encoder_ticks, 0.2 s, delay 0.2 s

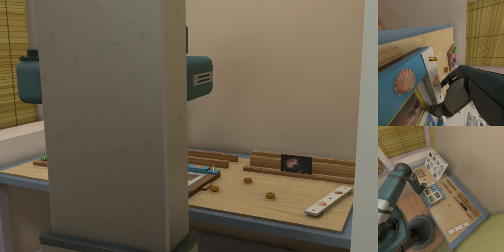R joints -40 79 100 -53 -55, 492 340 837, 65 -10 -75, 16 99 0, 32, tips 13 14 124, 15 77 126, 6 44 71. Torso joints 847. Base. Camera -751 -404 1259, 91 37 -19, 37 -93 -1
1592,2950,3187,1450,1421,32,13,14,124,15,77,126,6,44,71,847,0,0,2048

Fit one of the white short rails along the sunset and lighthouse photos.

1592,2942,3194,1451,1422,32,18,12,124,15,77,126,6,43,74,847,0,0,2048
